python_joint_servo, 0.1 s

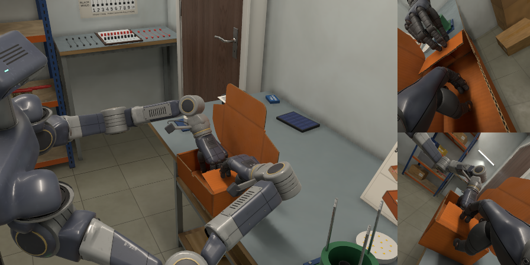R joints 35 78 -60 57 125 -86 -69, 561 -109 89, -1 47 -88, -2 88 48, 45, tips 15 17 124, 24 77 125, 6 77 125, -10 40 66, -21 39 60. L joints 22 79 -65 68 92 -78 -37, 560 28 18, 0 0 -100, -21 98 0, 23, tips 16 -28 124, 24 -67 126, 6 -67 125, -10 -40 66, -22 -39 59. Torso joints 372. Base. Camera 117 -898 727, 36 81 -47, 91 -40 0
right.servo_j([0.613, 1.363, -1.047, 0.989, 2.185, -1.505, -1.210])
right.gripper.move(0.045)
right.move_thumb(0.015, 0.017, 0.124)
right.move_index(0.024, 0.077, 0.125)
right.move_middle(0.006, 0.077, 0.125)
right.move_ring(-0.010, 0.040, 0.066)
right.move_little(-0.021, 0.039, 0.060)
left.servo_j([0.392, 1.374, -1.136, 1.184, 1.604, -1.365, -0.648])
left.gripper.move(0.023)
left.move_thumb(0.016, -0.028, 0.124)
left.move_index(0.024, -0.067, 0.126)
left.move_middle(0.006, -0.067, 0.125)
left.move_ring(-0.010, -0.040, 0.066)
left.move_little(-0.022, -0.039, 0.059)
torso.move(0.372)
base.move(0.000, 0.000, 0.000)

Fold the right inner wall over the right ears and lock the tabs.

right.servo_j([0.594, 1.427, -1.129, 1.004, 2.123, -1.492, -1.173])
right.gripper.move(0.044)
right.move_thumb(0.015, 0.018, 0.124)
right.move_index(0.023, 0.077, 0.125)
right.move_middle(0.006, 0.076, 0.125)
left.servo_j([0.392, 1.366, -1.148, 1.179, 1.593, -1.367, -0.655])
left.gripper.move(0.021)
left.move_thumb(0.015, -0.029, 0.124)
left.move_index(0.023, -0.063, 0.125)
left.move_middle(0.007, -0.066, 0.126)
